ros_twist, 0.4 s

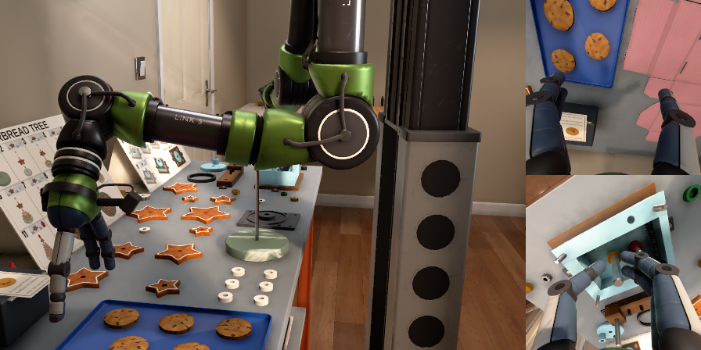R 130 -719 915, 2 5 -100, 47 88 5, 21, tips 0 -19 145, 12 18 147, -12 18 146. L 409 310 983, 0 0 -100, 5 100 0, 126, tips 0 75 145, 12 -74 147, -12 -74 147. Base. Camera 151 960 1302, 2 -97 -25, -100 -2 1

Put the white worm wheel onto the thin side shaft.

right_twist: {linear: {x: 0.000, y: 0.003, z: 0.070}, angular: {x: 0.00, y: 0.00, z: 0.00}}
right_gripper: {position: 0.021}
right_thumb: {thumb_x: 0.000, thumb_y: 0.000, thumb_z: 0.000}
right_index: {index_x: 0.000, index_y: 0.000, index_z: 0.000}
right_middle: {middle_x: 0.000, middle_y: 0.000, middle_z: 0.000}
left_twist: {linear: {x: 0.000, y: 0.000, z: 0.000}, angular: {x: 0.00, y: 0.00, z: 0.00}}
left_gripper: {position: 0.126}
left_thumb: {thumb_x: 0.000, thumb_y: 0.000, thumb_z: 0.000}
left_index: {index_x: 0.000, index_y: 0.000, index_z: 0.000}
left_middle: {middle_x: 0.000, middle_y: 0.000, middle_z: 0.000}
cmd_vel: {linear: {x: 0.000, y: 0.000}, angular: {z: 0.000}}
